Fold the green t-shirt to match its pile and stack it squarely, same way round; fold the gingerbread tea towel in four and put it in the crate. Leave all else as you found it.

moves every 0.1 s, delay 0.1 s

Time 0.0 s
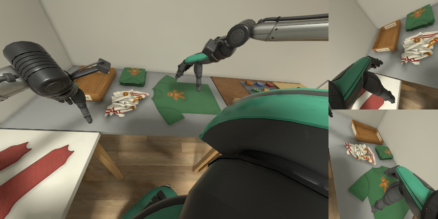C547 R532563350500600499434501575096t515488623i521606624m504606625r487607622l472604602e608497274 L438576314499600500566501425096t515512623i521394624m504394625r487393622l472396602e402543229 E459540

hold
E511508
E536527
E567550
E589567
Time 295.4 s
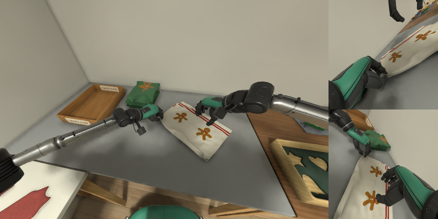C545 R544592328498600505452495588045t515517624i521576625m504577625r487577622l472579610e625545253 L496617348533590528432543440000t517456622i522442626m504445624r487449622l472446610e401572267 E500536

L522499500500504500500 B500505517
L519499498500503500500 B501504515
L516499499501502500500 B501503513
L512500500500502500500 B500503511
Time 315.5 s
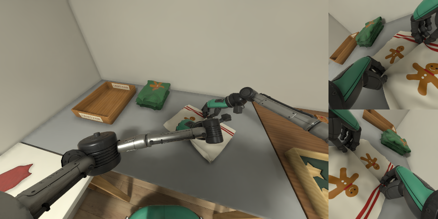C545 R563618352494600496416497555000t517544622i521559625m504559625r488554622l472556610e615558266 L530618324505600506552503414000t518454621i521440625m504443624r488445621l472443610e457575284 E500536

R499484500501501502500m500494498 L499484500500501500500t500488495i499512496m500504498l500501500e497482511
R499481500r500499500 L499481500r500501500e498483510
R499479500501501501500t501515494i500487495r500499500l501499500 L499480500e499487507
R499479500501501502500i500486495r500498500 L499480501i500513496m500505499
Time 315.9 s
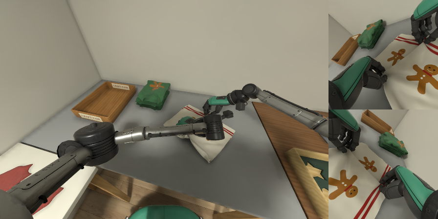C545 R563612353492600497417495556000t516544622i520559626m504556625r488553622l472555610e616556265 L529612325505600506551503414000t518454621i521439625m504443624r488446621l472444610e456569288 E500536

R499480501501501502500t501516493m501495498l500499500 L499481501500501501500r500501500l500501500
R499483501501501501500l500499500 L500483501
R499486500501501501500 L500486500t500487494i499513495m501505498r500501500l500501500
R499490500 L500490500i499514495r500501500e499492504
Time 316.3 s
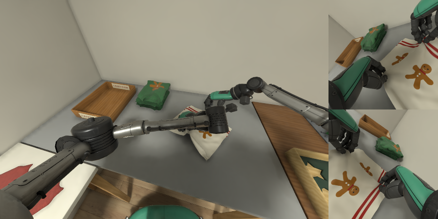C545 R562604353490599499418492557000t517544622i521559626m504556625r488552622l472554610e617554264 L529604325504600506550503414000t518454621i522440626m504444625r488447621l472445610e456566289 E500536

R499494500 L500494500e499492504
hold
R500499500
hold
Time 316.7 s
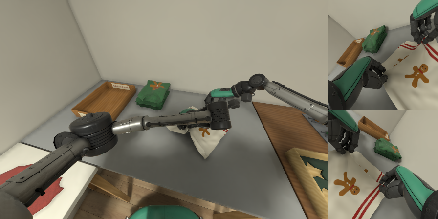C545 R562602353489599499418492557000t517544622i521559626m504556625r488552622l473554610e617554264 L529602325504600506550503414000t518454621i522440626m504444625r488447621l472445610e456564290 E500536

hold
Lt500486494
hold
R500497500500500501500 L499497500l500501500
R500493501501501501500 L499493501501501500500e497490504
R499488501501501501500 L498488502501502500500e495482507
R498484502501501502500 L497484503500502500500e495478509
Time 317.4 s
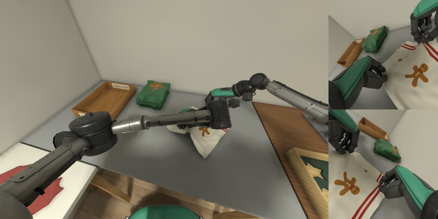C545 R562600354488599500419490558000t517544622i521559626m504556625r488552622l473554610e618553264 L529600325504600507549504413000t518454621i522440626m504444625r488447621l472446610e455561292 E500536

R498480503502502503500 L496481504500502500500e494476509
R497478504502502503500 L497478505500502500500e494474508
R497474504503502503500 L497474506500503500500e494472507
R496474504503502504500 L495473506500503500500e493472506
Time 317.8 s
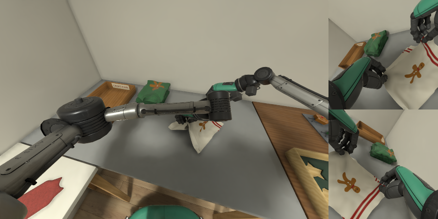C545 R561592355485599503421486559000t517544622i521559626m504556625r488552622l473554610e618551263 L528592327505600507547504412000t518454621i522440626m504444625r488447621l472446610e452550295 E500536

R496474505503503504500 L494474507500503501500e493471505
R496475506503503504500 L495475507e494471503
R496476506503502504500 L495477507500502500500e494472502
R496478506503503504500 L495478508501502500500e493473501
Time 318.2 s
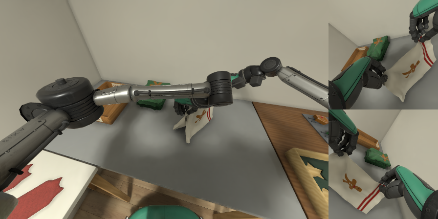C545 R559581358479597508424479561000t517544622i521559626m504556625r488552622l473554610e619549264 L525582330504600507544505410000t518454621i522440626m504444625r488447621l472446610e449538297 E500536

R495481507503503504500 L494480509e494474500
R494481509504503504500 L494480511501501500500e494474499
R493481512505504504500 L492480513e492475498
R492480514505505505500 L490480516501501501500
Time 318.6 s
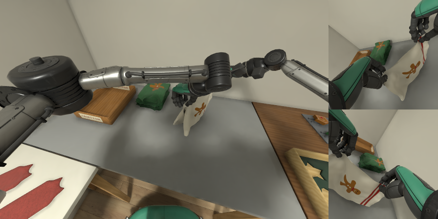C545 R556573362474596514428471563000t517544622i522559626m504556625r488552622l473554610e618549265 L523573335504600508542506409000t518454621i522440626m504444625r488447621l472446610e446528296 E500536

R491480515505505505500 L490480517502501501500
R491481516505505505500 L489481517
R491482516505505505500 L489482518502500500500
R491484515505505505500 L490483517
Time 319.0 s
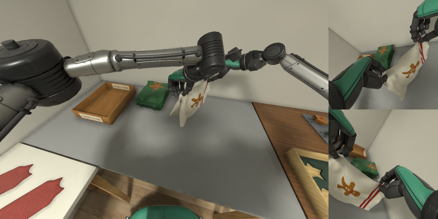C545 R552565369469592522435462566000t517544622i522559626m504556625r488552622l473554610e616548268 L518565342503599510541508409000t518454621i522440626m504444625r488447621l472446610e443524296 E500536

R491486513505504504500 L492485515502501500500
R493488511504503503500 L493488512
R496491508503503503500 L495492508501500501500
R497495505 L496495505
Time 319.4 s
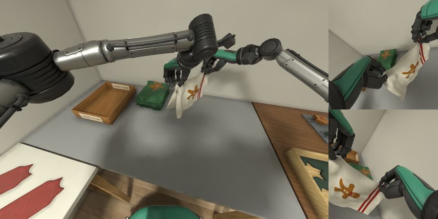C545 R549560374465589529441455567000t517544622i522559626m504556625r488552622l473554610e614549271 L515560348503599512540510409000t518454621i522440626m504444625r488447621l472446610e442522295 E500536

R499498502 L498497503
hold
hold
hold
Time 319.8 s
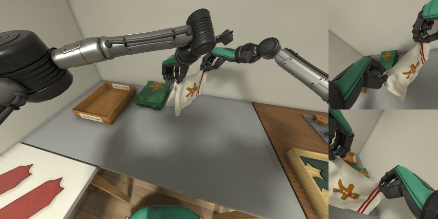C545 R548559375464588531442453567000t517544622i522559626m504556625r488552622l473554610e613549271 L514559349502599512540510409000t518454621i522440626m504444625r488447621l472446610e442522295 E500536

hold
hold
hold
hold
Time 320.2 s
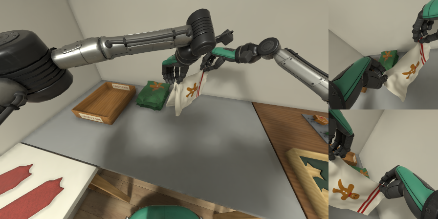C545 R548559375464588531442453567000t517544622i522559626m504556625r488552622l473554610e613549271 L514559349502599512540510409000t518454621i522440626m504444625r488447621l472446610e442522295 E500536

hold
hold
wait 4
B501501504
B502503513
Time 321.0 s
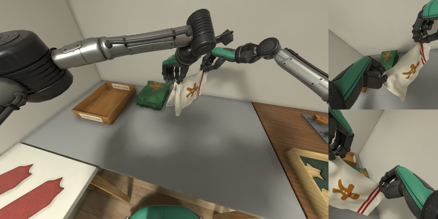C545 R549559375464588531442453567000t517544622i522559626m504556625r488552622l473554610e613549272 L514559349502599512540510409000t518454621i522440626m504444625r488447621l472446610e441522295 E500536

B505505526
B507508539
L498500501 B509510551
B510513561
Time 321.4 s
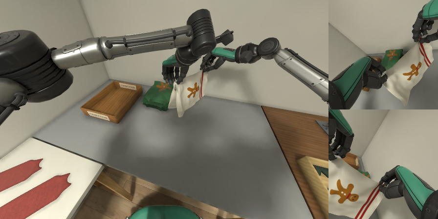C545 R548559375464588531442453567000t517544622i522559626m504556625r488552622l473554610e611549274 L514559349502599512540511409000t518454621i522440626m504444625r488447621l472446610e439522295 E500536

B512514569
B513516575
B513516578
B513517579
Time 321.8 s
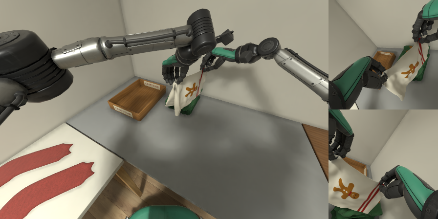C545 R548559375464588531442453567000t517544622i522559626m504556625r488552622l473554610e610549275 L514559349502599512540510409000t518454621i522440626m504444625r488447621l472446610e438522294 E500536

B513516577
B513516573
B512514567
R500499499 B510512559
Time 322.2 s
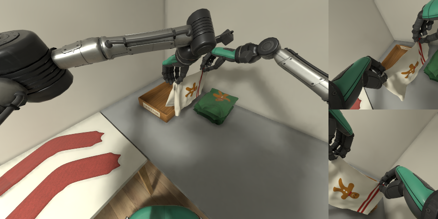C545 R548559375464588531442454567000t517544622i522559626m504556625r488552622l473554610e611549274 L514559349502599512540510409000t518454621i522440626m504444625r488447621l472446610e439522294 E500536

B508509548
B506507535
B504505522
hold
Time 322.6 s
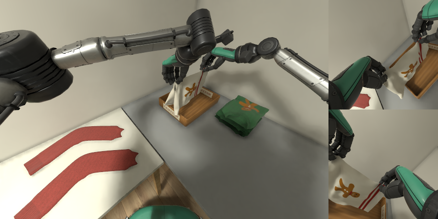C545 R548559375465588531442454567000t517544622i522559626m504556625r488552622l473554610e613549272 L514559349502599512540510409000t518454621i522440626m504444625r488447621l472446610e441522295 E500536

hold
hold
hold
hold
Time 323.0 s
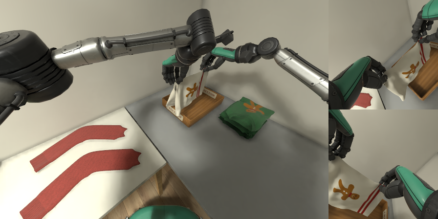C545 R548559375464588531442453567000t517544622i522559626m504556625r488552622l473554610e613549271 L514559349502599512540510409000t518454621i522440626m504444625r488447621l472446610e442522295 E500536

hold
hold
hold
hold
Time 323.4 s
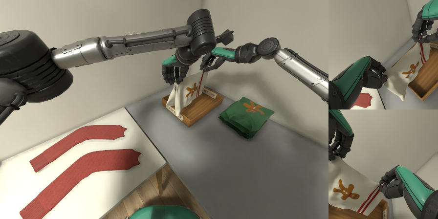C545 R548559375464588531442453567000t517544622i522559626m504556625r488552622l473554610e613549271 L514559349502599512540510409000t518454621i522440626m504444625r488447621l472446610e442522295 E500536

hold
hold
hold
hold
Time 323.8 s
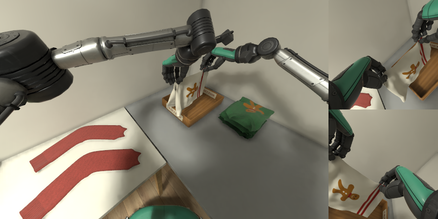C545 R548559375464588531442453567000t517544622i522559626m504556625r488552622l473554610e613549271 L514559349502599512540510409000t518454621i522440626m504444625r488447621l472446610e442522295 E500536

R500500501 L500500501
R500500503 L500500503501500500500
R500500507501501501500 L500501507503500501500
R500501510502502501500 L500501510504501502500
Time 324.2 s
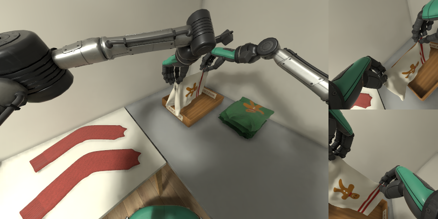C545 R548559376464588531442453567000t517544622i522559626m504556625r488552622l473554610e613549272 L514559350502599513540511409000t518454621i522440626m504444625r488447621l472446610e442522295 E500536

R501502513503502502500 L501501513505501502500
R501502515503502502500 L501501515506501502500
R501503518503503502500 L501503517507501502500
R501503520503503502500 L500503519507501502500
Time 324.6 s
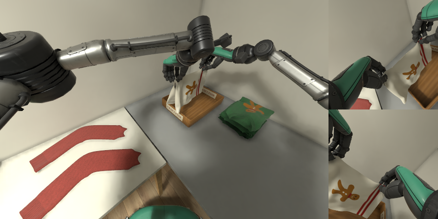C545 R548560382463586535446449567000t517544622i522559626m504556625r488552622l473554610e609551275 L514560356499598521538519410000t518454621i522440626m504444625r488447621l472446610e444522296 E500536

R501503521503503502500 L500503521508501503500
R501503522504503502500 L501503522509501503500
R501503522504504503500 L502503522509501503500e508500500
R501503522504504503500 L501503522509501503500
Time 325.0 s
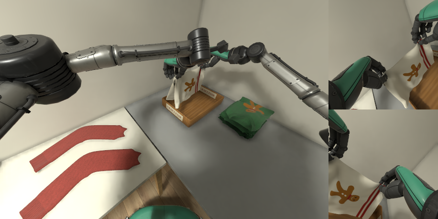C545 R549561392462583541450444567000t517544622i522559626m504556625r488552622l473554610e604553279 L514561366495595531536531412000t518454621i522440626m504444625r488447621l472446610e447523296 E500536

R501503523504503503500 L501503522509501503500
R501503523504503502500 L500504522509501502500
R500503522504503502500 L500503521508501502500
R500502520504503502500 L501502520508501503500
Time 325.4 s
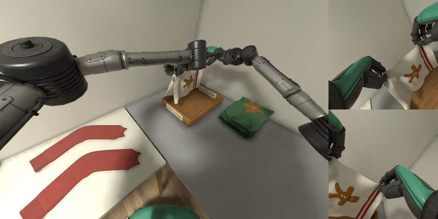C545 R549563401460579546455439566000t517544622i522559626m504556625r488552622l473554610e596554285 L514563375491590543533543416000t518454621i522440626m504444625r488447621l472446610e450525296 E500536

R501503518504503502500 L501503518507501503500
R501502516503503502500 L501503516507501502500
R501502514503503502500 L500502514506501501500
R500501512 L500501511505501501500e504499499
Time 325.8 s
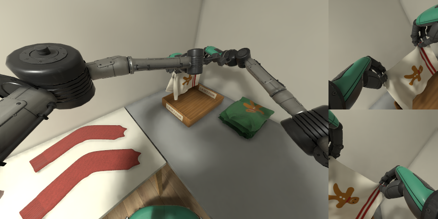C545 R549564409460576551460435564000t517544622i522559626m504556625r488552622l473554610e589555288 L514564383488585551530552420000t518454621i522440626m504444625r488447621l472446610e453527296 E500536

R500501508 L500500507503501501500e505499500
R500499504501501500500 L500500504502500501500
R500500502 L500500502
hold
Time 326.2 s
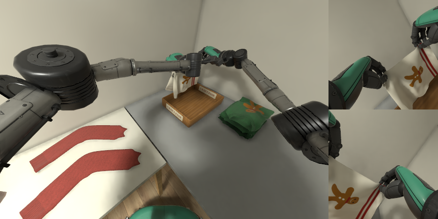C545 R549564412460574553461433564000t517544622i522559626m504556625r488552622l473554610e586554290 L515564386487583554528556422000t518454621i522440626m504444625r488447621l472446610e455528296 E500536

hold
hold
hold
hold
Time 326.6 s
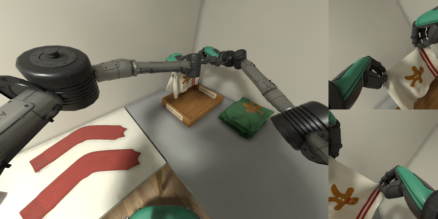C545 R549564413460574554461433564000t517544622i522559626m504556625r488552622l473554610e586554290 L515564387487583555528556422000t518454621i522440626m504444625r488447621l472446610e455528296 E500536

hold
hold
hold
hold
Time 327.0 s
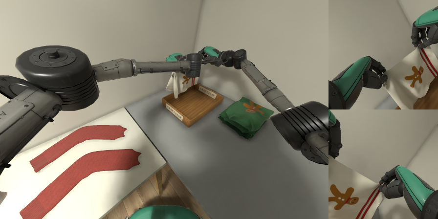C545 R549564413460574553461433564000t517544622i522559626m504556625r488552622l473554610e586554290 L515564387487583555528556422000t518454621i522440626m504444625r488447621l472446610e455528296 E500536

hold
R499499500501501501500 L498499501
R498499501 L496499503501501500500
R496499503501502501500 L494499506501503500500
R493498505502503501500 L491499508501504500500
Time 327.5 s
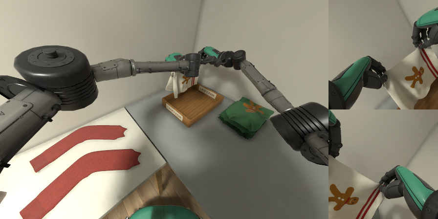C545 R548564413460573555463432564000t517544622i522559626m504556625r488552622l473554610e586555290 L513564388488582555527556422000t518454621i522440626m504444625r488447621l472446610e453528296 E500536

R490499507503504501500 L489499511500504500500
R489499508503505501500 L487499513501504500500
R489499509503506501500 L486498515501505500500
R489498509504506501500 L484498515501506500500
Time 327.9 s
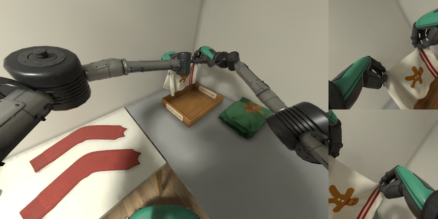C545 R544564417463570560469429563000t517544622i522559626m504556625r488552622l473554610e583555291 L508564393491582557522557421000t518454621i522440626m504444625r488447621l472446610e448528296 E500536

R488499509504506502500 L484498515501506500500
R488499509504506502500 L484499515501506500500e487498500
R488499509503505501500 L485499515501505499500
R490499509503505501500 L487498514501505499500
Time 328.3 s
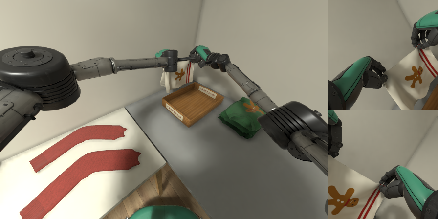C545 R539563421466566567475425562000t517544622i522559626m504556625r488552622l473554610e578556292 L502563400496581558515558420000t518454621i522440626m504444625r488447621l472446610e443528296 E500536

R491499507503505501500 L488498512501505500500
R493500506503504501500 L490498510501504500500
R494499504502503501500 L493498507501502500500
R497500502 L496499504501502500500
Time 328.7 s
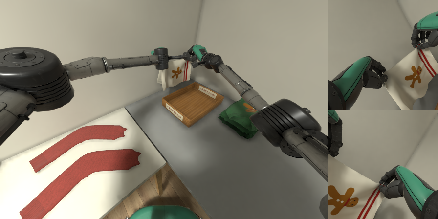C545 R536563424469563571480423560000t517544622i522559626m504556625r488552622l473554610e574555294 L498563404499581559511559420000t518454621i522440626m504444625r488447621l472446610e440528296 E500536

R499499501501501500500 L499499502
hold
hold
L500500499
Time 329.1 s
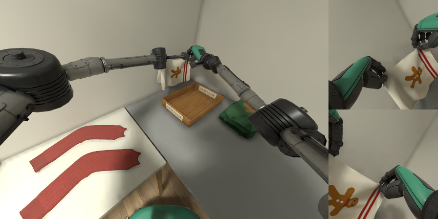C545 R536563424470563572480422560000t517544622i522559626m504556625r488552622l473554610e574555294 L497563405500581559510559420000t518454621i522440626m504444625r488447621l472446610e439528296 E500536

hold
hold
hold
hold
hold
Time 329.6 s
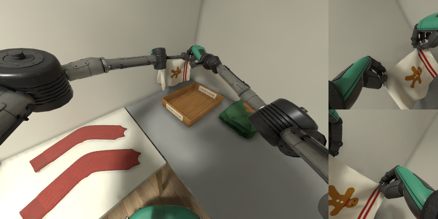C545 R536563424470563572480422560000t517544622i522559626m504556625r488552622l473554610e574555294 L497563405500581559510559420000t518454621i522440626m504444625r488447621l472446610e439528296 E500536

hold
R500502500 L500502500
R500505499 L500505500
R500510499 L500509499
R501513499499500500500 L501512499
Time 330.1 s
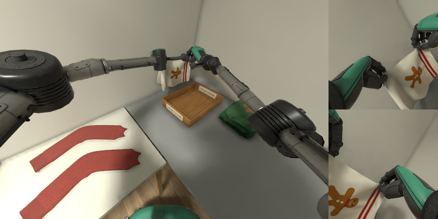C545 R536565424470563572480422560000t517544622i522559626m504556625r488552622l473554610e573557294 L497565405500581559510559420000t518454621i522440626m504444625r488447621l472446610e439530296 E500536

R500516499 L501515499
R501517499 L501517498
R501516499499500500500 L501516498e501505500
R502514498 L501514498e503503501
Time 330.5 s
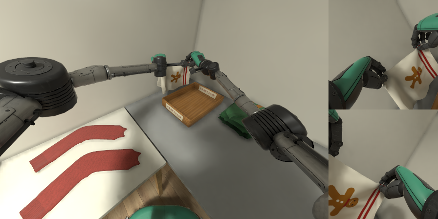C545 R536572424470564571480423561000t517544622i522559626m504556625r488552622l473554610e570560293 L498572404500581559510559420000t518454621i522440626m504444625r488447621l472446610e440533296 E500536

R502512497499500499500 L503512497500499500500
R503510496 L504510495
R506508494499499499500 L506509492499499500500
R508508492498498500500 L507509490498498500500
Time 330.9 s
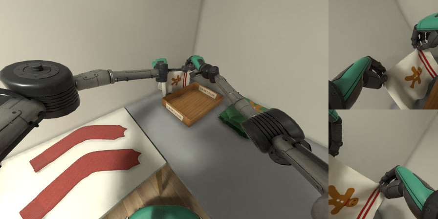C545 R538577422470565570479424562000t517544622i522559626m504556625r488552622l473554610e572563292 L499577402500581559510558420000t518454621i522440626m504444625r488447621l472446610e441534296 E500536

R509507491498498500500e516503494 L510508488498498500500
R509508491498498499500e516503494 L511508487499498500500
R510507490498497499500e515504494 L512508487499498500500
R510508490498497499500 L511509487498497500500
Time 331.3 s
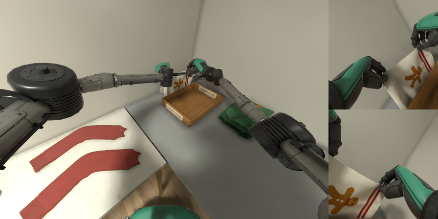C545 R541581418468568567476426563000t517544622i522559626m504556625r488552622l473554610e578565289 L504580397498582557513557419000t518454621i522440626m504444625r488447621l472446610e443536297 E500536

R510507490498497499500 L511508487498497500500
R510509489497497499500 L512509486498497500500
R511509489497496499500 L514509484498496500500
R512509488497495499500 L515510483497496499500
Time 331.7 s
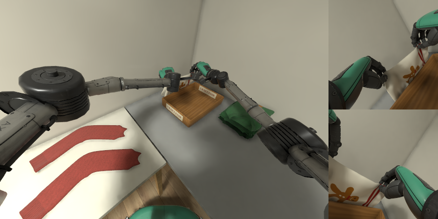C545 R546584414467570563472429565000t517544622i522559626m504556625r488552622l473554610e584566286 L509584391496584555517555418000t518454621i522440626m504444625r488447621l472446610e447537297 E500536

R512509487496494499500 L515510483497496499500
R512508488496495498500 L514510484497496500500
R511508489496495498500 L513508485498496500500e515501499
R510508490497496498500 L511507487498496500500
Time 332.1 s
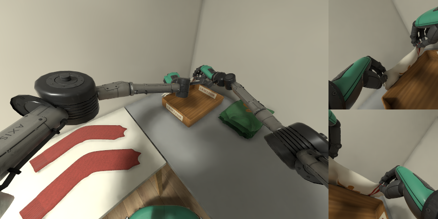C545 R551589409464575556466434567000t517544622i522559626m504556625r488552622l473554610e588567284 L515589385493586551523551417000t518454621i522440626m504444625r488447621l472446610e452539297 E500536

R507505493498497499500 L508505490499497500500
R504503495498498499500 L506504493499498500500
hold
hold
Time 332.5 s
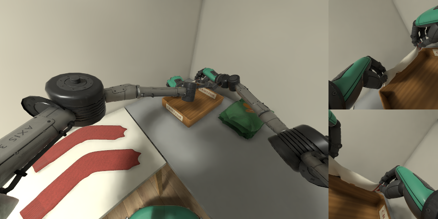C545 R553590407463577553463436567000t517544622i522559626m504556625r488552622l473554610e589568283 L517591382492586550525550417000t518454621i522440626m504444625r488447621l472446610e455540296 E500536

hold
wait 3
R502501498499499500500 L502501498
R503503496499498499500 L504503495499499499500
R507505494498498499500 L507505492498499499500e504508499
